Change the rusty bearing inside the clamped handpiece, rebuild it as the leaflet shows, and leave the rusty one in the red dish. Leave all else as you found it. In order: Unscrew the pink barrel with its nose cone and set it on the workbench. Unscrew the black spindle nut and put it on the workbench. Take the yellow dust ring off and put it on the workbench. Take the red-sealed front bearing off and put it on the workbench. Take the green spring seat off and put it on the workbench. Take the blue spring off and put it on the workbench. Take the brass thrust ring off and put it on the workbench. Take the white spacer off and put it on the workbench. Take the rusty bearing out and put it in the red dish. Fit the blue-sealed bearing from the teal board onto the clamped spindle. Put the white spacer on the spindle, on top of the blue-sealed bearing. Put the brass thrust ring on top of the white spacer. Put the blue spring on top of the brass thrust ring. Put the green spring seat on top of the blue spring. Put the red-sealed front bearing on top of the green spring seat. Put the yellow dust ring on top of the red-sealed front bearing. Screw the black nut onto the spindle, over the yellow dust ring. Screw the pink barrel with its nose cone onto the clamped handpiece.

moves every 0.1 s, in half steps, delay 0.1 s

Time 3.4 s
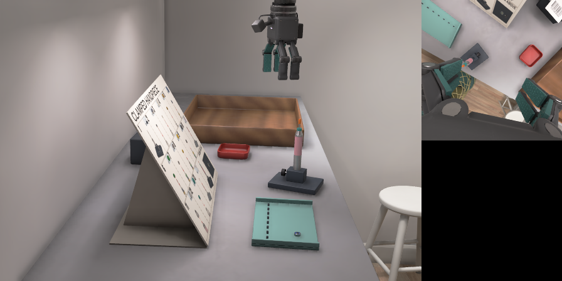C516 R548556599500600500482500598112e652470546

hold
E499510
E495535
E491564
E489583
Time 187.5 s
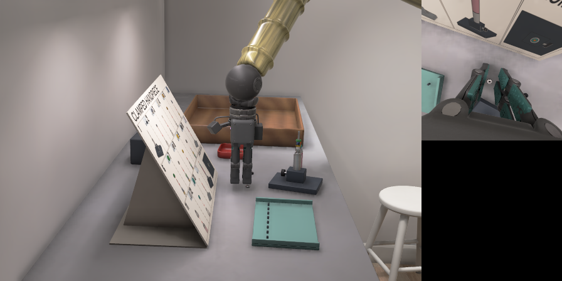C516 R524614576500600500505500600023e587478641

R500518500
R500520500
R500514500
R500506500
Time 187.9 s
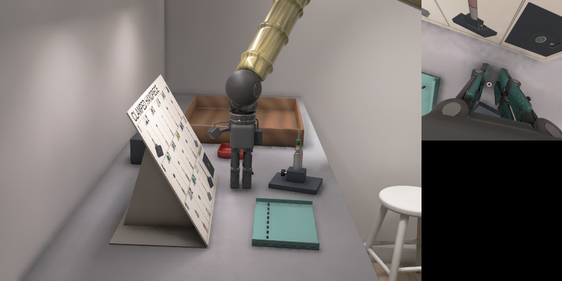C516 R524618576500600500505500600023e586479640

R500502500
R502502499500500500489
hold
hold
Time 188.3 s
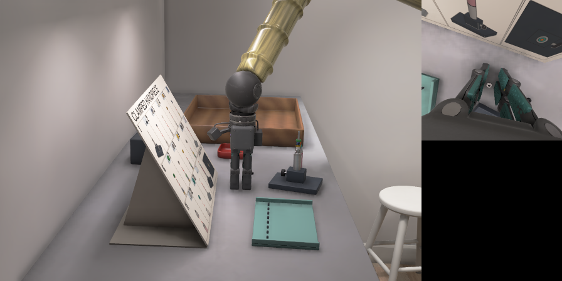C516 R524618576500600500505500600018e585480640

hold
R500500500502500499497
hold
hold
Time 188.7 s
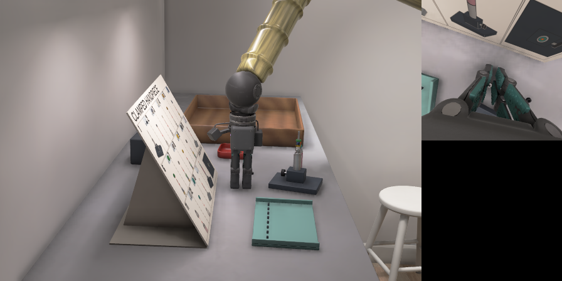C516 R524618576500600500505500600010e585479640

hold
R500482500500500500497
R502458499e517484515
R504428499e528472523
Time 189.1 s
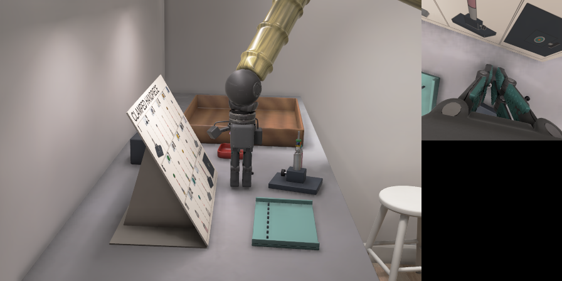C516 R524616576500600500505500600010e586479640

R506410498e536460522
R510398497e543452522
R516396499e546452525
R528398502e551452528
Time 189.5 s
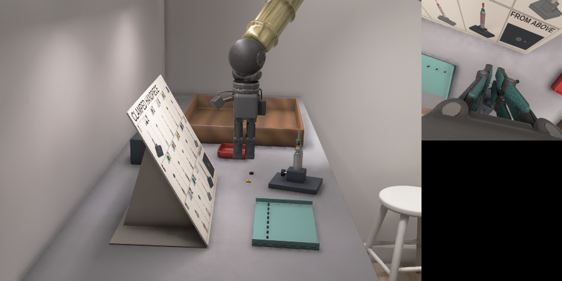C516 R525596576500600500505500600010e594471645

R544408501e556454531
R568432502e557462534
R585460504e556470537
R583484505e549478535
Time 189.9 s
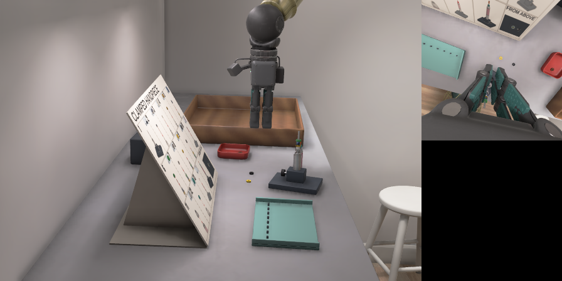C516 R537579577500600500505500600010e606461652

R573500506e536490526
R551510503
R532516500
R515510500
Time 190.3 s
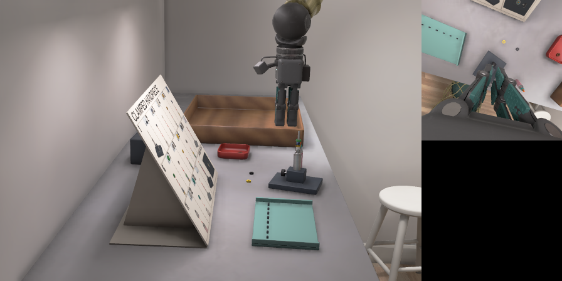C516 R551579578500600500505500600010e614458658

hold
R502500499
hold
hold
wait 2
